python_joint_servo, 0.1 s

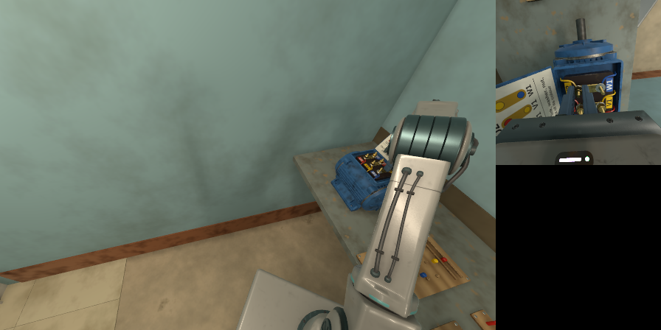R joints -1 46 -24 70 18 68 122, 671 -131 206, 0 0 -100, -57 82 0, 13. Torso joints 546. Base. Camera -2 181 750, 64 26 -73, 38 -92 0
arm.servo_j([-0.022, 0.800, -0.421, 1.222, 0.319, 1.187, 2.129])
arm.gripper.move(0.013)
torso.move(0.546)
base.move(0.000, 0.000, 0.000)

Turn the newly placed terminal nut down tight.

arm.servo_j([-0.029, 0.803, -0.439, 1.223, 0.333, 1.190, 2.197])
arm.gripper.move(0.000)
